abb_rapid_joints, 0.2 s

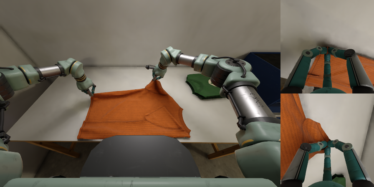R joints 90 22 -99 67 -113 71 -122, 689 -113 914, 32 18 -93, 82 -54 18, 2, tips 0 -9 144, 8 4 144, -8 5 144. L joints 94 48 -112 81 -110 80 -20, 571 359 865, 8 0 -100, 86 -50 7, 2, tips 0 10 143, 7 -3 143, -7 -4 143. Torso joints 356. Base. Head 0 48. Camera 106 1 1389, 67 0 -75, 0 -100 0
T_ROB_R: MoveAbsJ [90.1,22.1,-99.5,66.8,-112.5,71.2,-121.8], vmax, fine, tool0;
T_ROB_R: g_MoveTo 2.1;
T_ROB_R: Set_thumb [0.0,-8.9,143.9];
T_ROB_R: Set_index [7.9,3.6,143.8];
T_ROB_R: Set_middle [-7.9,5.4,144.1];
T_ROB_L: MoveAbsJ [94.2,48.1,-112.3,80.9,-109.5,79.8,-20.3], vmax, fine, tool0;
T_ROB_L: g_MoveTo 1.7;
T_ROB_L: Set_thumb [0.0,10.4,143.4];
T_ROB_L: Set_index [7.2,-2.8,143.1];
T_ROB_L: Set_middle [-7.4,-4.0,143.2];
Set_torso [356.4];
Set_base [0.0,0.0,0.0];
Set_head [0.0,47.9];

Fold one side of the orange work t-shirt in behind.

T_ROB_R: MoveAbsJ [87.0,19.7,-98.5,59.8,-111.2,68.1,-126.5], vmax, fine, tool0;
T_ROB_R: g_MoveTo 11.8;
T_ROB_R: Set_thumb [0.0,8.1,132.9];
T_ROB_R: Set_index [-14.7,-8.1,126.8];
T_ROB_R: Set_middle [15.1,-8.6,126.1];
T_ROB_L: MoveAbsJ [93.3,46.4,-112.2,77.4,-108.2,80.2,-22.5], vmax, fine, tool0;
T_ROB_L: g_MoveTo 9.4;
T_ROB_L: Set_thumb [0.0,-5.5,133.5];
T_ROB_L: Set_index [-14.6,7.7,127.1];
T_ROB_L: Set_middle [14.7,8.8,126.1];
Set_base [0.0,-0.2,0.0];
